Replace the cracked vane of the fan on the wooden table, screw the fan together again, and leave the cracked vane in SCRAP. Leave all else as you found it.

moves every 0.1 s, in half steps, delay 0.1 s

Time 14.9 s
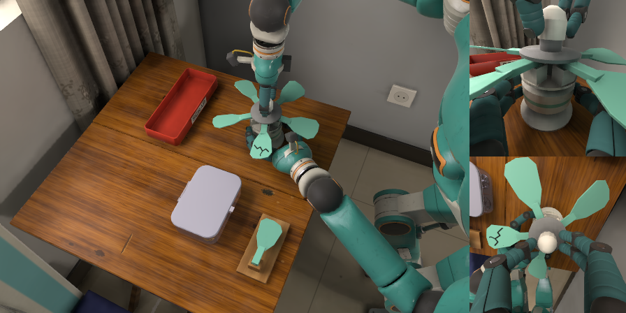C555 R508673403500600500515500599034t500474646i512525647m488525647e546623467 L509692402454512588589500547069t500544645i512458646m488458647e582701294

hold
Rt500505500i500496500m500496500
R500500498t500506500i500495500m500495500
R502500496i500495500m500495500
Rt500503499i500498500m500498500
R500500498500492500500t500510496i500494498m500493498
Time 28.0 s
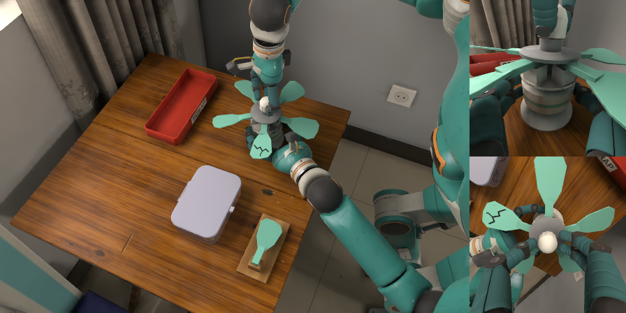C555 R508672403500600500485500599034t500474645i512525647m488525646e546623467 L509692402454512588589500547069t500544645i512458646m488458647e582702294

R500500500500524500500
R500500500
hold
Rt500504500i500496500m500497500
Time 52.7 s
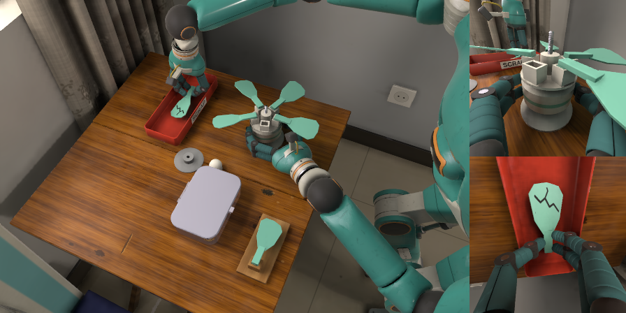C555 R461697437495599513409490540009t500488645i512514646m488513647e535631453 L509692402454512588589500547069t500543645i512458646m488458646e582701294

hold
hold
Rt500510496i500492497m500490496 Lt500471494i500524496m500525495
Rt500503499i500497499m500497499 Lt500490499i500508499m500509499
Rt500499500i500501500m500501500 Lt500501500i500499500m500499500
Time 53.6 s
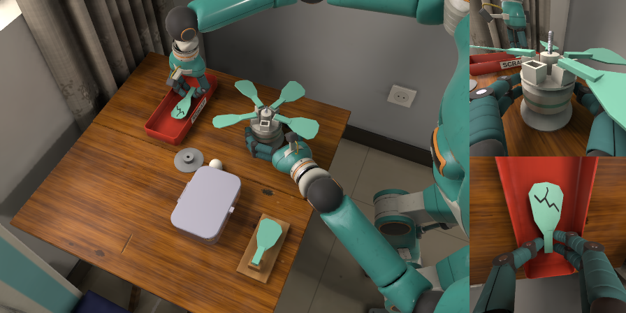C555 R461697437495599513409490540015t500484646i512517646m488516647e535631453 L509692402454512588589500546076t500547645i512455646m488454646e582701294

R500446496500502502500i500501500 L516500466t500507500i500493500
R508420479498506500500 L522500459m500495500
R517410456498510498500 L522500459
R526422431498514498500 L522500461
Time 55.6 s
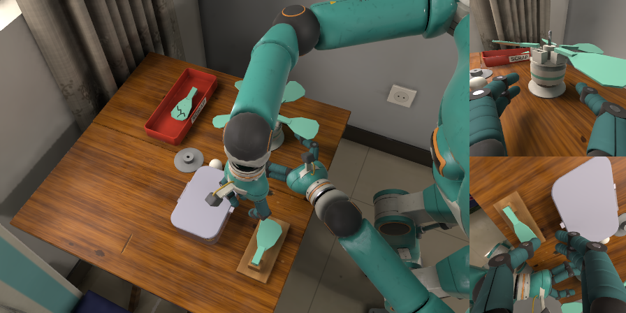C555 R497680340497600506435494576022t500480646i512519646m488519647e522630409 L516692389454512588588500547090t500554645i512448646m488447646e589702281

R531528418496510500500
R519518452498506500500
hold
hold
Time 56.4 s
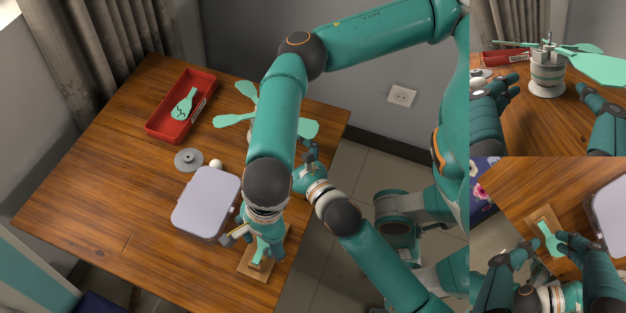C555 R502685325497600504440495580026t500479646i512520646m488525647e524633395 L516692389454512588589500547090t500554645i512448646m488447646e589702281

Rm500522500
Rm500518498
hold
Rm500506499
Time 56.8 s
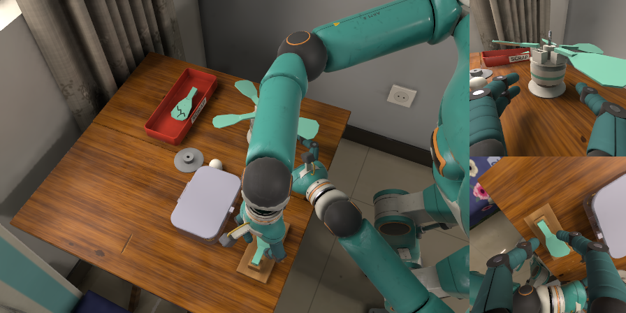C555 R502685325497600504440495580041t500478646i512521646m488550647e524633395 L516692389454512588589500547090t500554645i512448646m488447646e589702281

hold
hold
R502524502
R505546506500498500500e503520510
R504548504
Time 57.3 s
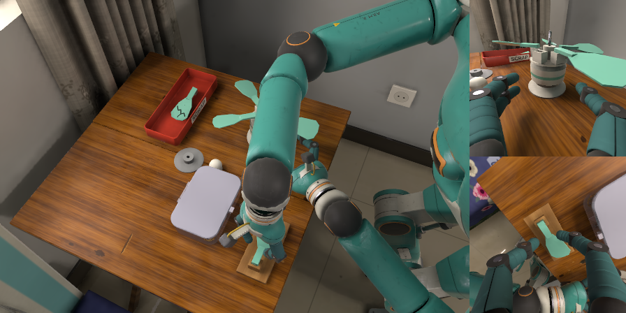C555 R502687326497600504440495580043t500478646i512521646m488554647e524634395 L516692389454512588589500547090t500554645i512448646m488447646e589702281

R502536502
R502520500
hold
hold
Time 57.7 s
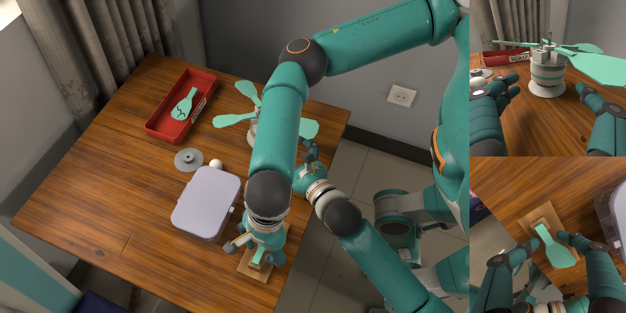C555 R503695326497600504439495579043t500478646i512521646m488554647e525638396 L516692389454512588588500547090t500554645i512448646m488447646e589702281

hold
Rt500510500i500487500
hold
hold
hold
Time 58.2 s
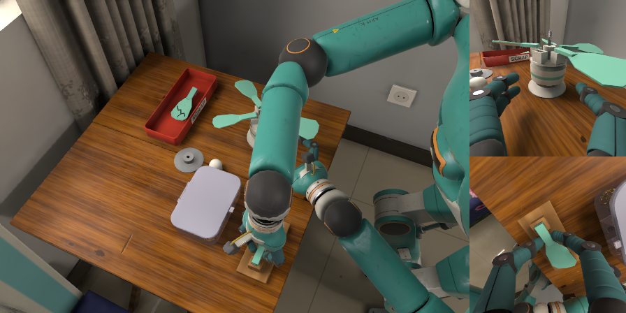C555 R503695326497600504439495579030t500486646i512512647m488554647e525638396 L516692389454512588589500547090t500554645i512448646m488447646e589702281

Rt500504499i500492499
Rt500505498i500489497
Rt500506497i500487496
Rt500507497i500485494
Rt500509496i500484493
Rt500510496i500483491
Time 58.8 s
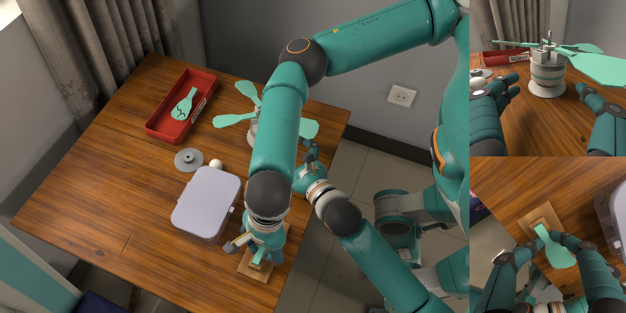C555 R503695326497600504439495579029t500486646i512510648m488554647e525638396 L516692389454512588589500547090t500554645i512448646m488447646e589702281

hold
hold
R500488500
R500476500500498500500
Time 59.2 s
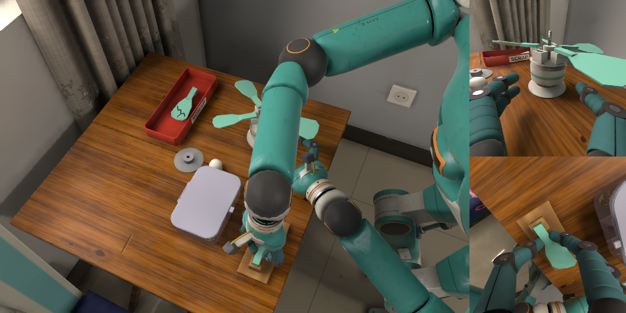C555 R503695326497600504439495579028t500486646i512509647m488554647e525638396 L516692389454512588588500547090t500554645i512448646m488447646e589702281

R500470500
R500468500500492500500t500503500i500498499
R501458508500462500500t500504500
R500450520500428500500t500506499i500496498
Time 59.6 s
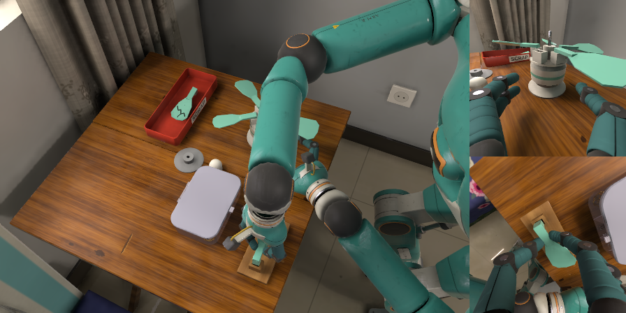C555 R503689326497600504436495577029t500486646i512510647m488554647e524635396 L516692389454512588589500547090t500554645i512448646m488447646e589702281

R502450536500412502500t500507497i500493497e489462546
R503456548500410502500t500508496i500490496e491466559
R502464554500410500500t500507496i500486495e495478565
R502472558500410500500e497482567
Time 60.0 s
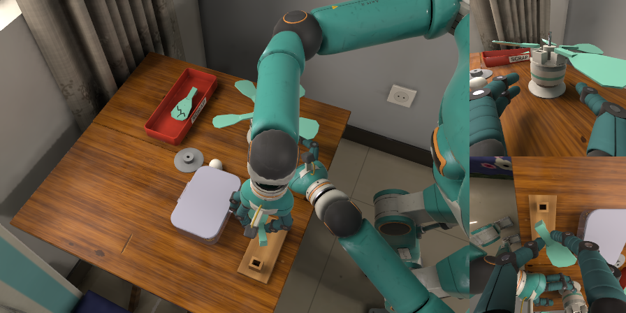C555 R503678334494600501404494527028t500488646i512512648m488554647e522628406 L516692389454512588589500547090t500554645i512448646m488447646e589701281

R503476560500410500500
R503480562500410502500
R503484562500412502500
R503488564502410500500
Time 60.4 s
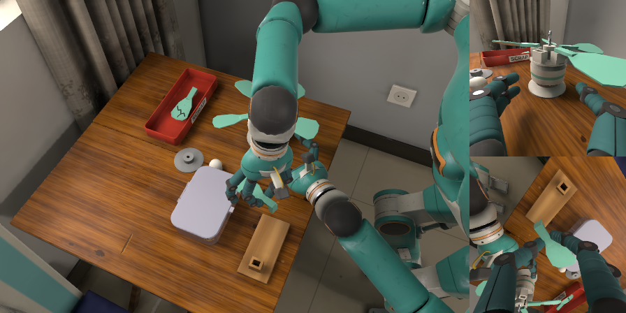C555 R504673347494600497409494460028t500487645i512511648m488554647e522625421 L516692389454512588589500547090t500554645i512448646m488447646e589702281

R503490564502410500500
R501490564500410502500e519490566
R501492564500410502500e521488562
R501494564500410500500e523492558
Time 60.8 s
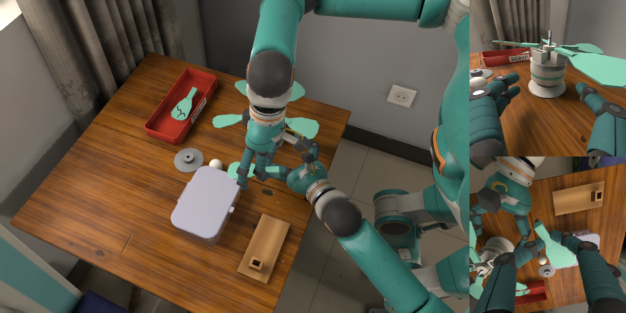C555 R505670361497600495455494411028t500487645i512510648m488554647e526623435 L516692389454512588589500547090t500554645i512448646m488447646e589702281

R503498564500410500500e524496556
R503498564500410502500
R503500564502410502500
R501504564502410502500
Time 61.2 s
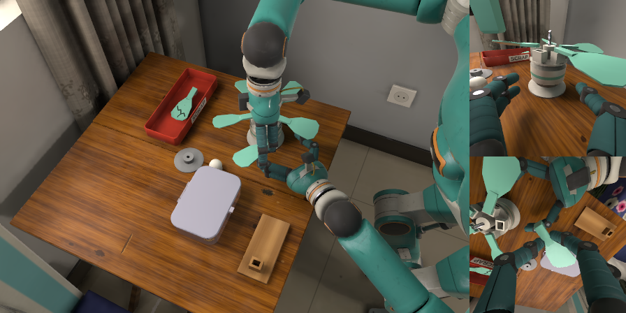C555 R505669375501600493521493402028t500487645i512510648m488554647e531622448 L516692389454512588589500547090t500554645i512448646m488447646e589702281

R500512558500414500500
R502516550500422500500
R501510530502452500500
hold
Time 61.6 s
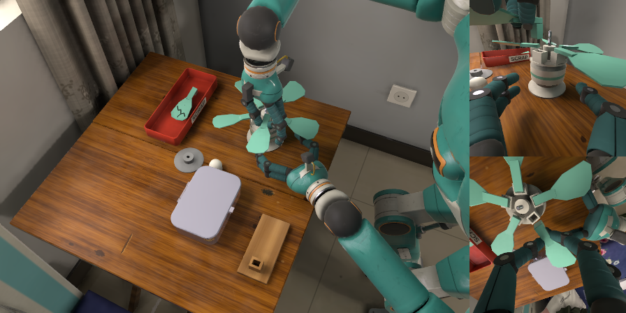C555 R506671388505600495575493434028t500487645i512510648m488554647e537623457 L516692389454512588589500547090t500554645i512448646m488447646e589702281

R500500500500498500500 L500500500
hold
R500502500
R498508502494500497500
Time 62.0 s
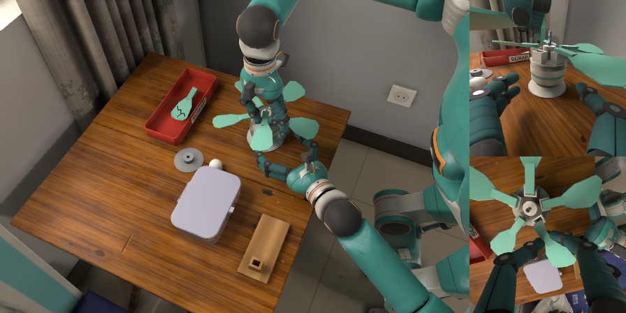C555 R506672389505600496580493440028t500487645i512510648m488554647e537623458 L516692389454512588589500547090t500554645i512448646m488447646e589702281

R496514504489500495500
R496516504492500497500
R498516500
R500514498500500498500e500500500
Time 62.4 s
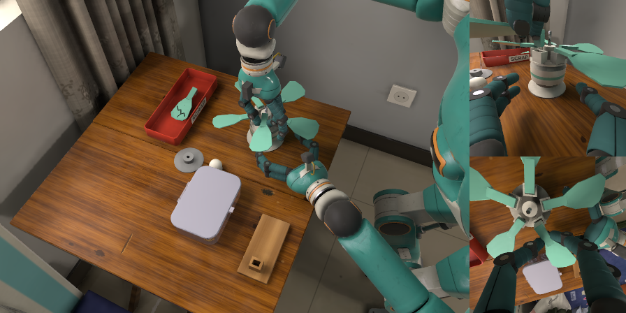C555 R506674390508599491580488441028t500487645i512510648m488554647e539625459 L516692389454512588589500547090t500554645i512448646m488447646e589702281

R500512500
hold
hold
Rt500501501i500496498
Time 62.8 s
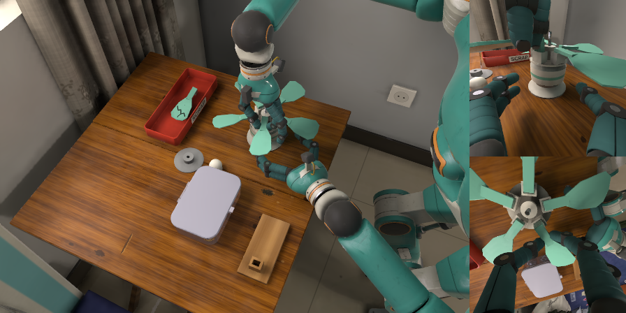C555 R506677390509599490579487441028t500487645i512510648m488554647e539626459 L516692389454512588589500547090t500554645i512448646m488447646e589702281

Ri500494497
Rt500502501i500491496
R500506502t500505499i500490495
R500512502t500508497i500489495
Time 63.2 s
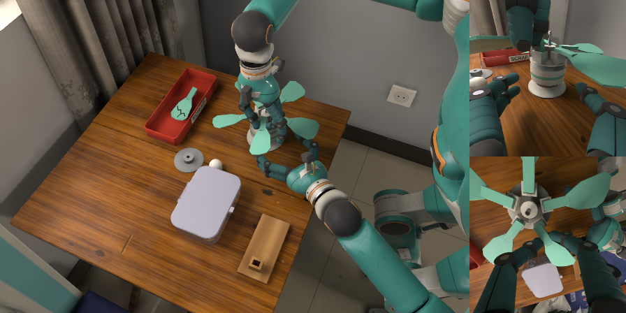C555 R506677390508599490579487441030t500485647i512510647m488554647e539626459 L516692389454512588589500547090t500554645i512448646m488447646e589702281

R502514502t500510495i500488495
R502516502
R500512502t500502499i500498500
Rt500502499i500496499
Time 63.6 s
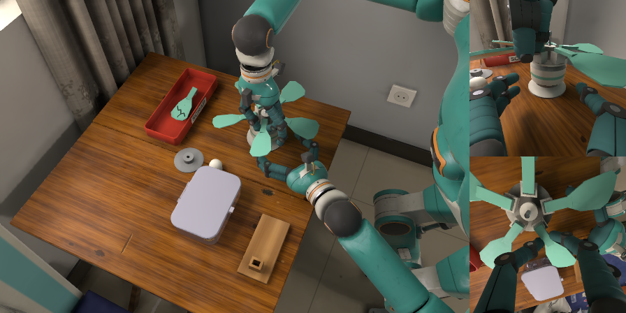C555 R506679390508599490579488441028t500487646i512510647m488554647e539627460 L516692389454512588588500547090t500554645i512448646m488447646e589702281

Rt500503498i500493498
Rt500504498i500490497
Ri500492497
Rt500501500i500498499
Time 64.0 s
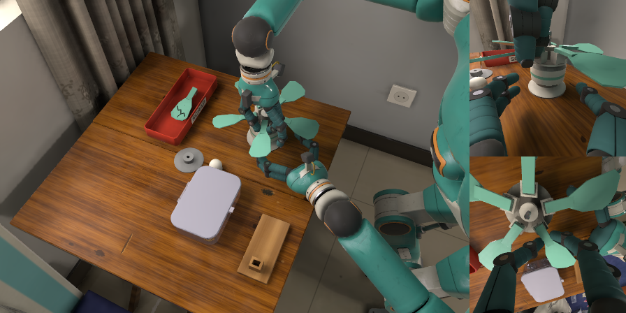C555 R506680390508599490579487441029t500486645i512511648m488554647e539627460 L516692389454512588589500547090t500554645i512448646m488447646e589702281

Rt500499500i500501500m500501500
Rt500498500i500503500m500503500
Rt500496500i500504500m500504500
Rt500495500i500505500m500505500
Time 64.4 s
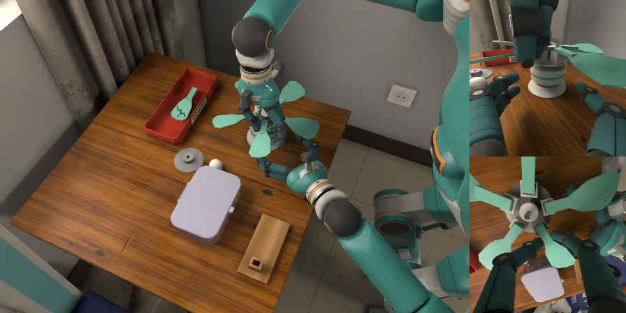C555 R506680390508599490579487441033t500484646i512513648m488556647e539627460 L516692389454512588589500547090t500554645i512448646m488447646e589702281

R500496500t500482500i500517499m500510500
R500478500500502500500t500482500i500520499m500506500
R494460499500506502500t500487500i500516499m500501500
R466458498502522502500i500508499m500496499
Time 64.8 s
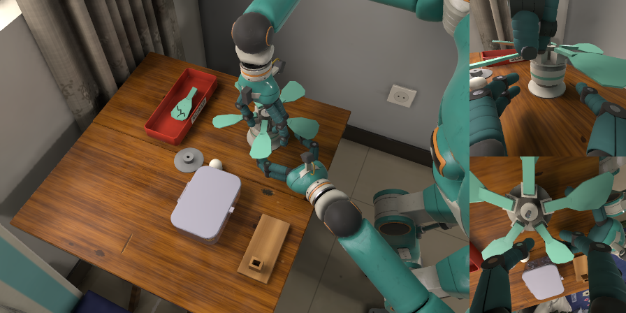C555 R506677390508599490579488440062t500468646i512529647m488564647e539626460 L516692389454512588589500547090t500554645i512448646m488447646e589702281

R435466495504540502500m500495500 L498500502
R407480492504552502500m500494500 L490500517
R390494492506560501500m500494500 L482500534
R386516491506564501500m500493500 L478502541
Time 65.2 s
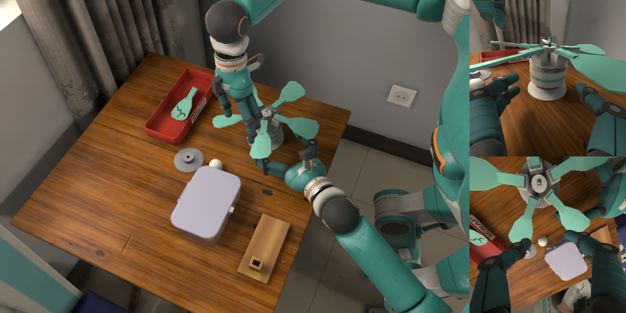C555 R489671389504600492556491417064t500465646i512534647m488557647e534623454 L514692391454512588588500547090t500554645i512448646m488447646e588702282

R388536490506566503500m500493500e464502428 L478502541
R404562491508566503500m500493500 L478500539
R423582495508564501500m500493500 L480498536
R449592496506558499500m500493500 L488500521
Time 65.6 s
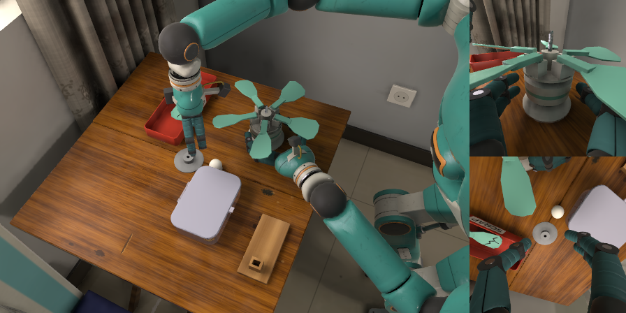C555 R467680387501600497509497400060t500465646i512534647m488549647e526624438 L509692400454512588589500546090t500554645i512448646m488447646e583701291

R473586497506550499500m500493500 L497500508
R492556499504530502500m500493500
Rm500493500
Rm500493500
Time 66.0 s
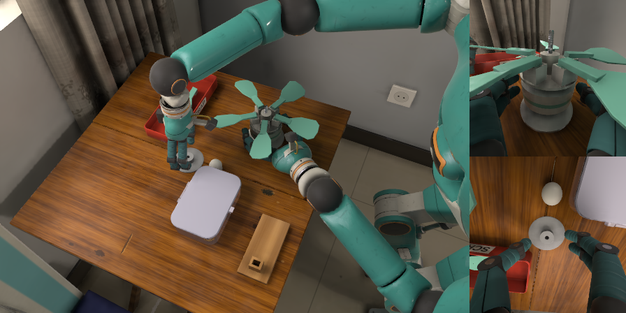C555 R462695387500600500480500402056t500465646i512534647m488541647e524632428 L508692402454512588589500547090t500554645i512448646m488447646e582701294

R500500500m500494500
R500502500t500505500i500496500m500497500 Lt500492500i500505500m500505500
R500512502t500513500i500488500m500490500 Lt500485500i500513500m500512500
R500522502i500488500m500488500 Li500513500m500512500
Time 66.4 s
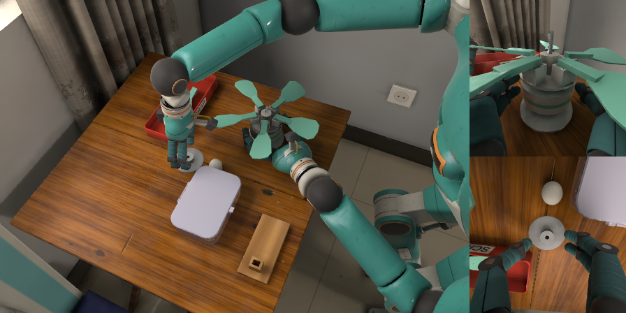C555 R462695387500600500480500402049t500467646i512532647m488535647e524632428 L509692402454512588589500547083t500550645i512450646m488449646e582701294

R498524502t500513500i500488500m500488500 Lt500493500i500506500m500505500
R498520502t500506500i500488500m500488500 Lt500501500i500505500m500504500
Rt500506500i500495500m500488500 Lt500485499i500516499m500515499
R500504500t500505500i500495500m500495500 Lt500470494i500527496m500526496
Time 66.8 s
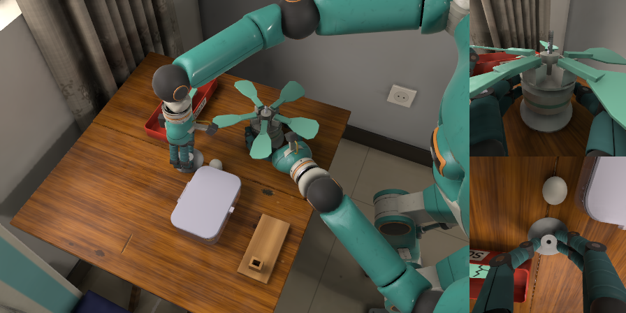C555 R462699388500600500480500402021t500481646i512518647m488520647e525634428 L509692402454512588589500547072t500545646i512456646m488456647e582701294

Rt500501500i500500499m500495500 L500500500t500465492i500529495m500528495
Rt500513494i500489496m500491496 Lt500461489i500532493m500532493
Rt500524488i500480492m500482492
R500496500t500528485i500477490m500479490 Li500533493
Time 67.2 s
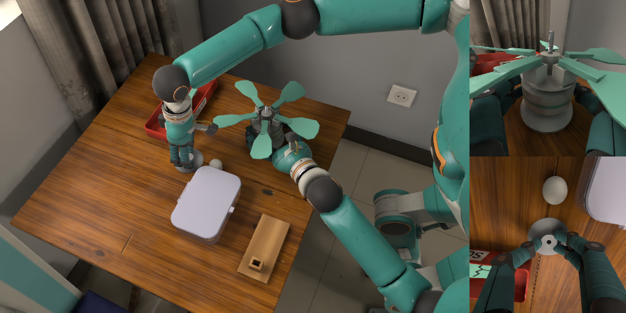C555 R462700388500600500480500402016t500483645i512517646m488515647e525634427 L509692402454512588589500546068t500543645i512458647m488458646e582701294

R502466500500492500500i500477490 Lt500463490
R504428502500480500500
R513398505500468500500i500477490e499446526
R525384509500460500500i500476490m500479491e504438538
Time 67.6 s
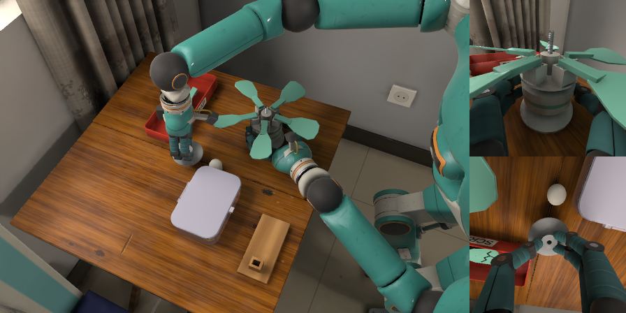C555 R462689388500600500490500400014t500484645i512516646m488515646e525631429 L509692402454512588589500547068t500543645i512458647m488458646e582701294

R546388517500458500500e514444555
R569404524500458500500
R592432532500458500500 Lt500464490i500532493
R609462536500456500500
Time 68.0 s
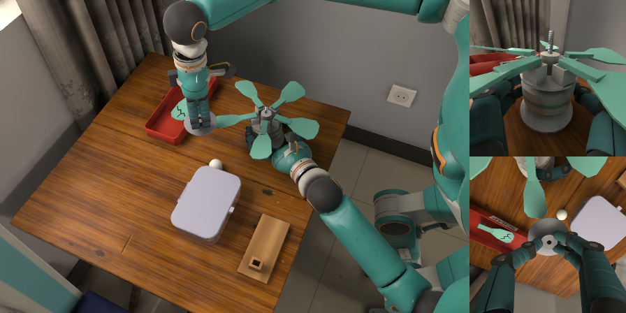C555 R474666392499600500522500402014t500484645i512516646m488515646e528619441 L509692402454512588589500546068t500543645i512458647m488458646e582701294

R615492539502456498500
R615512539502458498500e560500584
R604524535500462498500e558500572
R586524529500470498500
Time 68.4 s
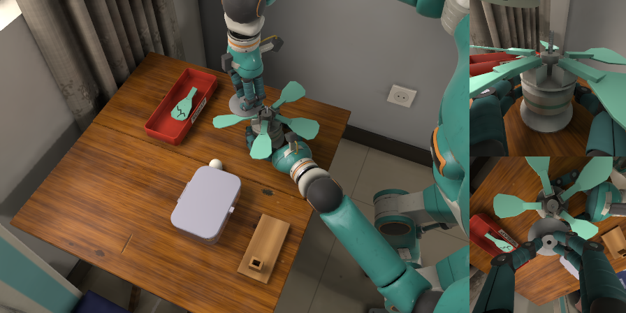C555 R499665400499600500552501415014t500484645i512516646m488515646e539618460 L509692402454512588589500546068t500543645i512458647m488458646e582701294

R550516517500482498500
hold
Li500531493m500531494
hold
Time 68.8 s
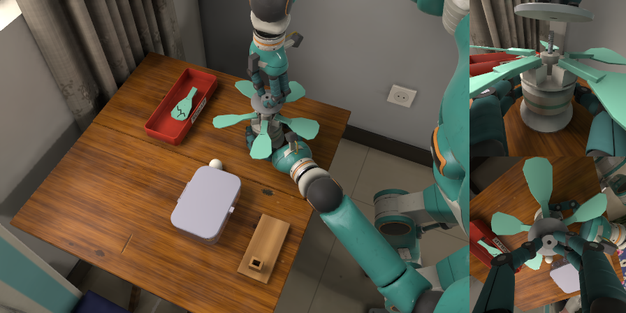C555 R508668403499600500562500421014t500484645i512516646m488515646e546618468 L509692402454512588589500546068t500543645i512458647m488458646e582701294

R500502500500500498500
R500506498
R498512498498500498500
R498514498
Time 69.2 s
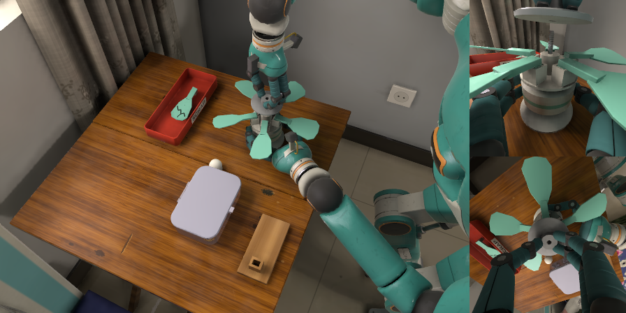C555 R508669403500600500562499421014t500484645i512516646m488515646e546618467 L509692402454512588589500547068t500543645i512458647m488458646e582701294

R500516500
R500518500
R500520500
R500524500
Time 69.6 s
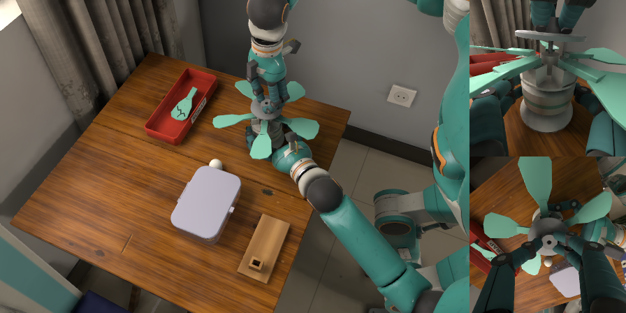C555 R508672403501600499562499421014t500484645i512516646m488515646e546620468 L509692402454512588589500547068t500543645i512458647m488458646e582701294

R500524500
R500514500
hold
hold
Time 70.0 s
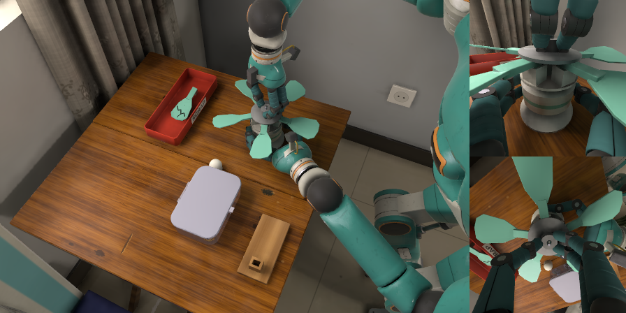C555 R508676403501600499562499421014t500484645i512516646m488515646e546622468 L509692402454512588589500547068t500543645i512458647m488458646e582701294

Rt500513495i500488496m500490496
Rt500501500i500499500m500499500
Rt500499500i500501500m500501500
Rt500498500i500502500m500503500
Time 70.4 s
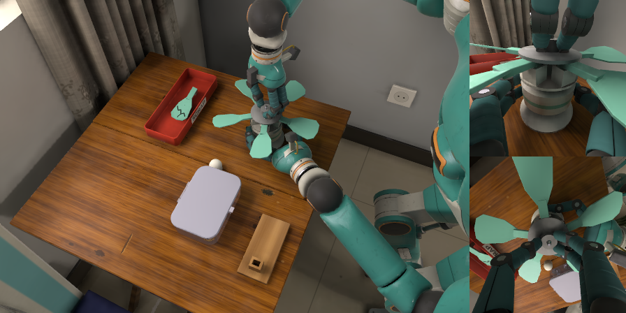C555 R508676403501600499562499421017t500483645i512517647m488516647e546622468 L509692402454512588589500547068t500543645i512458647m488458646e582701294

Rt500497500i500503500m500503500
R500498500t500492500i500508500m500508500
R498482498t500482500i500518500m500516500
R489466491500494500500t500479499i500518499m500516500
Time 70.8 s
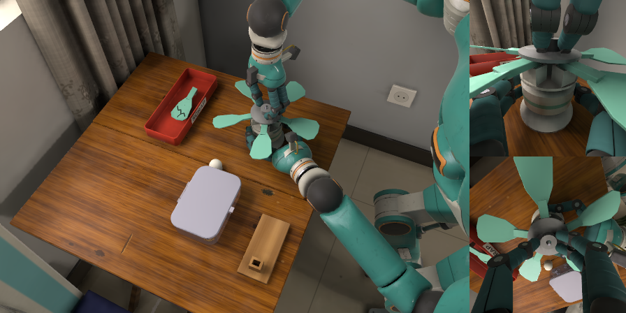C555 R508676403501600499562499421028t500477645i512523647m488522647e546622468 L509692402454512588589500546068t500543645i512458647m488458646e582701294

R460466470500480500500t500488500i500511500
R430476447500466500500t500497500i500503500
R408496432500456500500
R401520429500452502500e437508406
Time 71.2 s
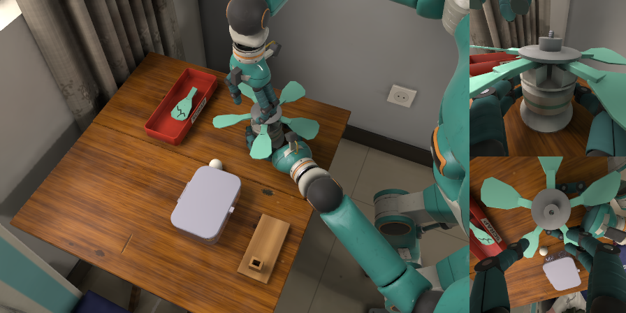C555 R497669395501600499575498434057t500462645i512536647m488535647e539621460 L509692402454512588589500547068t500543645i512458647m488458646e582701294

R414556435500450504500
R432586449500450504500
R456602469500454504500
R478598484500462504500
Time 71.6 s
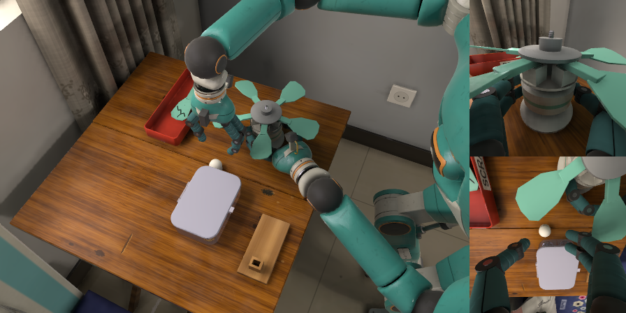C555 R480683382501600500594499466056t500463645i512536647m488536647e528626441 L509692402454512588588500547068t500543645i512458647m488458646e582701294

R491562495500478502500
hold
hold
hold
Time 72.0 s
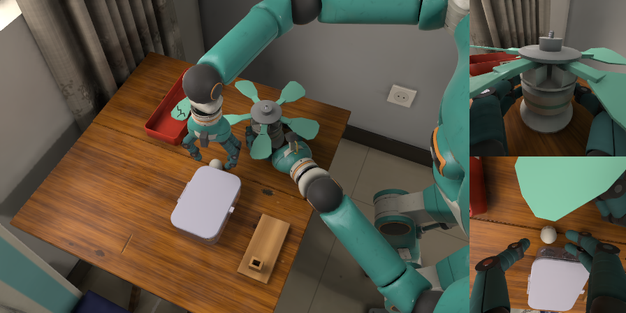C555 R478694381500600500598500480056t500463645i512536647m488536647e527632437 L509692402454512588589500547068t500543645i512458647m488458646e582701294

R500516500t500504500i500495500m500496500
R500530500t500512500i500488500m500488500
R502530500t500512500i500488500m500488500
R500522502t500512500i500487500m500488500
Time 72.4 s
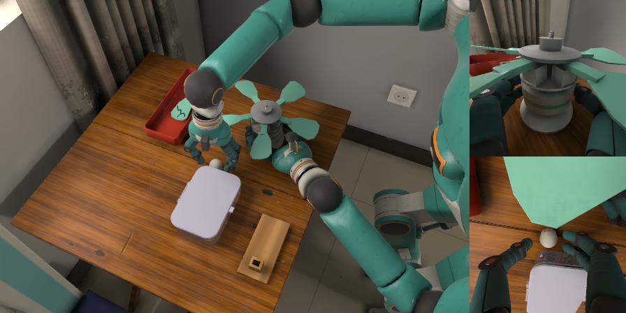C555 R478698381500600500598500480042t500470646i512529647m488529647e528634437 L509692402454512588589500546068t500543645i512458647m488458646e582701294

R500514502t500512500i500488500m500488500
R500504500t500509497i500493498m500493498
Rt500501500i500497500m500499500
Rt500510497i500492498m500492498
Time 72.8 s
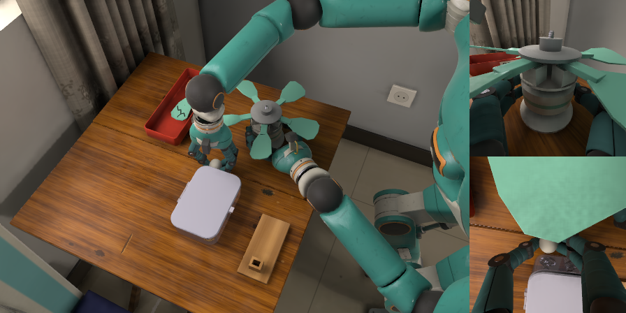C555 R478700381500600500598500480022t500480645i512518647m488520647e528636437 L509692402454512588589500547068t500543645i512458647m488458646e582701294

Rt500522491i500483494m500481494
R500494500500498500500t500533482i500474488m500472488
R500464500500486500500
R502428502500470502500t500529485i500476489m500474489e498456514
